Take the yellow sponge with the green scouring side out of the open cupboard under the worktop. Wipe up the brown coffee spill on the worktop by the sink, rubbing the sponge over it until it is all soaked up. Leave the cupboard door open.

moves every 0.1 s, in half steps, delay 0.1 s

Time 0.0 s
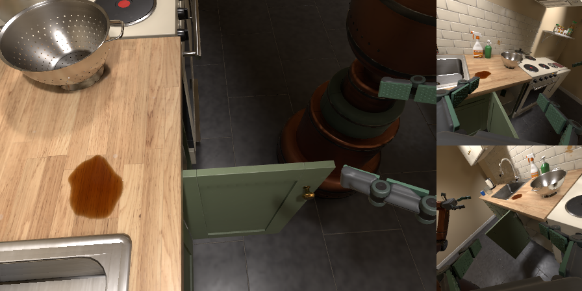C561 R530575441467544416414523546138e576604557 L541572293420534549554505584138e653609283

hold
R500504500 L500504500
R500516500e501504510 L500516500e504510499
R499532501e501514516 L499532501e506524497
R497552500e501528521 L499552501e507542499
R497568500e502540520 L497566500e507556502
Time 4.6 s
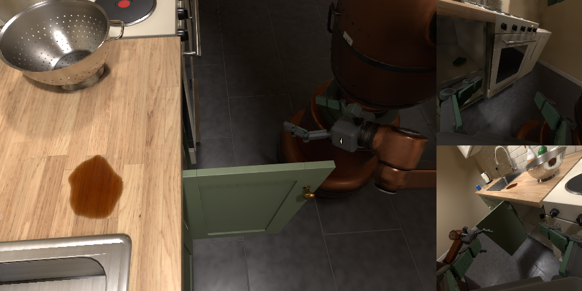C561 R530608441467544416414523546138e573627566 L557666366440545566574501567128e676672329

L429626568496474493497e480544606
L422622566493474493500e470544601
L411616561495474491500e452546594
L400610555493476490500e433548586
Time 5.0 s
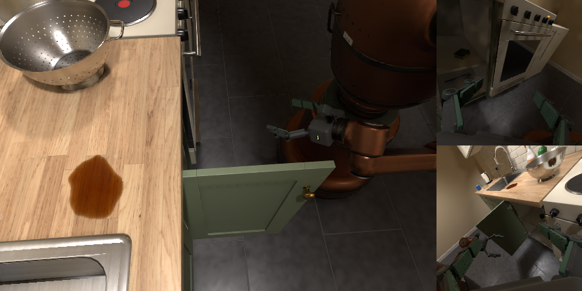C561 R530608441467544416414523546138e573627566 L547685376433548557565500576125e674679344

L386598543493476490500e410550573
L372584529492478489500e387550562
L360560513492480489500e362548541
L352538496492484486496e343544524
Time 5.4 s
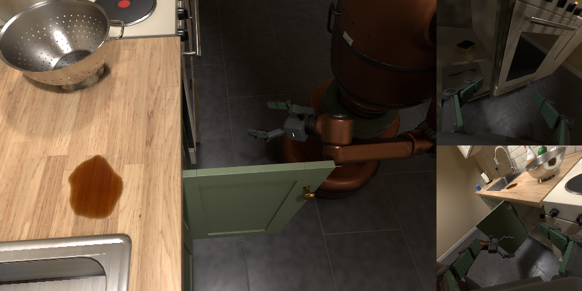C561 R530608441467544416414523546138e573627566 L531700384429552548556500583125e663686356

L346520482492486486500e329536507
L343508473492488486495e323524495
L342502469492488489500e326512490
L342500469493488490497e330502488
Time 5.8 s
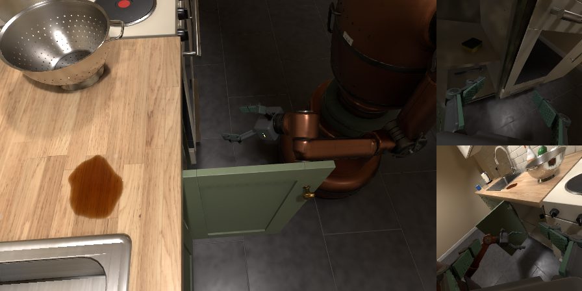C561 R530608441467544416414523546138e573627566 L509705383430559541550499587120e639692359

L344502470495488491500e339492491
L343506473496488493500e346484493
L343510473496488496500e354476496
L345514475497488497495e361468497
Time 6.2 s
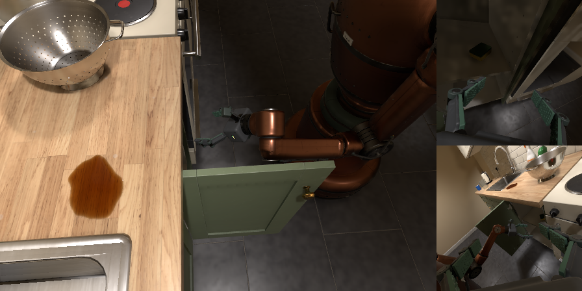C561 R530608441467544416414523546138e573627566 L486706379431563535545499589117e614692357

L345518472497488500500e367462498
L346522467497488500496e371456496
L348526460499490501500e374448491
L352528453499490501500e376442484
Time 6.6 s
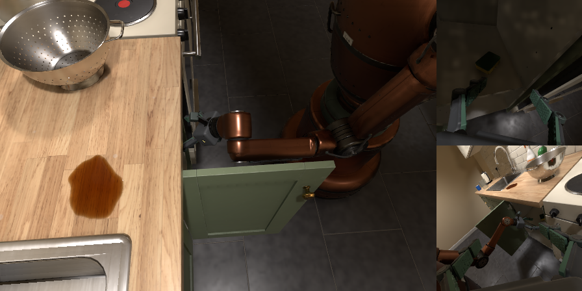C561 R530608441467544416414523546138e573627566 L462708375430564531540499592109e594687357

L362530447e383436479
L377530444499492501500
L402526450
L429520460499494501497
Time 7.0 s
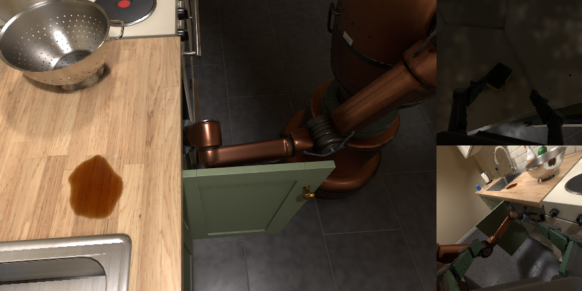C561 R530608441467544416414523546138e573627566 L441713369429565529537499593110e575677354

L458512474
L479506484
hold
hold
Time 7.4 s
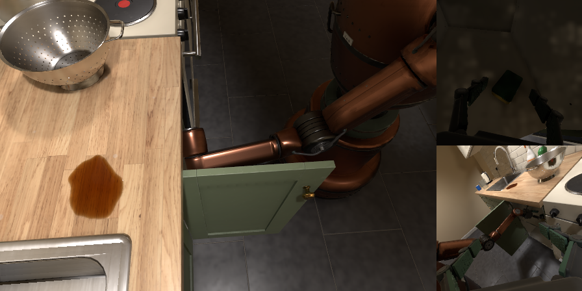C561 R530608441467544416414523546138e573627566 L432715364428564527535500594107e567671352

L499500499500500500500
hold
hold
hold
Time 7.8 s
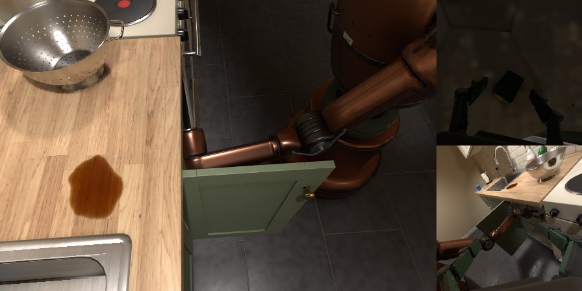C561 R530608441467544416414523546138e573627566 L432715364428564527535500594107e567671352

L489506503
L477512508
L464522512500498500500
L459530515
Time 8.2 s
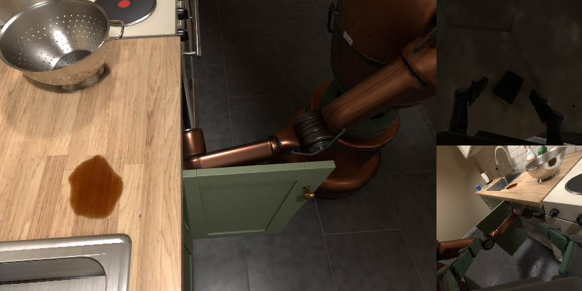C561 R530608441467544416414523546138e573627566 L430716364428564527535500594107e565670352

L463536513
L470540512500498500460
L477538508500498500460
L484534507499498501460
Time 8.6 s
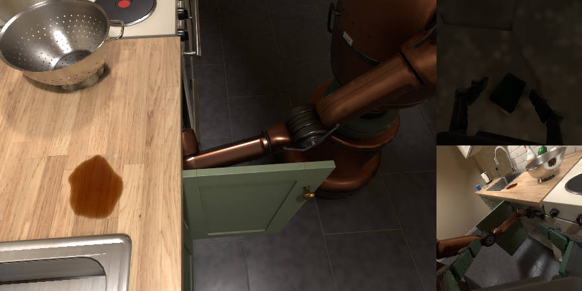C561 R530608441467544416414523546138e573627566 L425721366428564527534500594106e559664353

L490524504499498501460
L496514501499500501460
L499506501500500500460
L500502500500500500466
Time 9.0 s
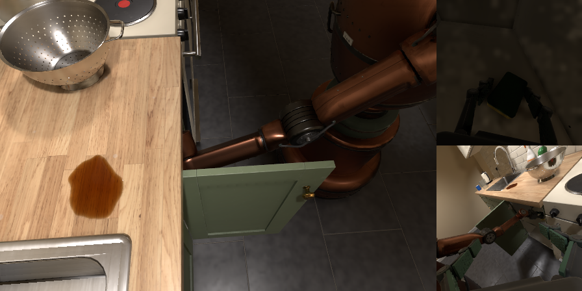C561 R530608441467544416414523546138e573627566 L423725367428564526534500594078e555661354

hold
hold
hold
hold
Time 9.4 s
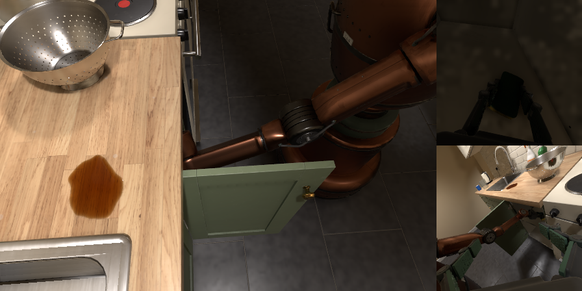C561 R530608441467544416414523546138e574627566 L422725367428564526534500594049e555661354

L500504500500500500497
hold
hold
hold
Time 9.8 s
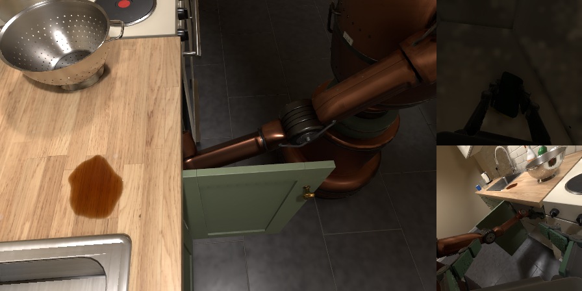C561 R530608441467544416414523546138e574627566 L422725367427564526534500594044e555661354

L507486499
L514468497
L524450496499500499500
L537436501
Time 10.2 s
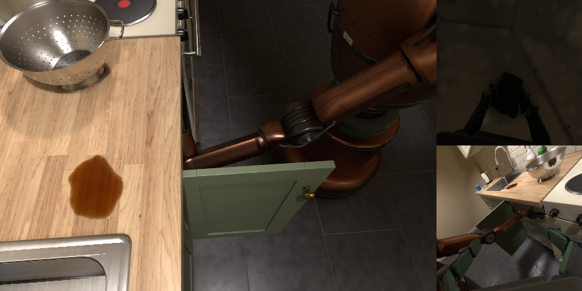C561 R530608441467544416414523546138e573627566 L423724367428564526534500594044e556662353

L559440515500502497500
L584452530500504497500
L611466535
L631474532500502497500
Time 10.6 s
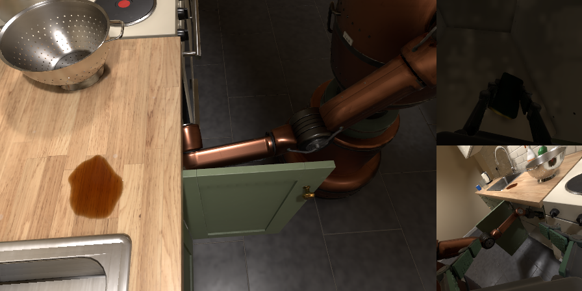C561 R530608441467544416414523546138e574627566 L430715368428565526534500594049e565670352

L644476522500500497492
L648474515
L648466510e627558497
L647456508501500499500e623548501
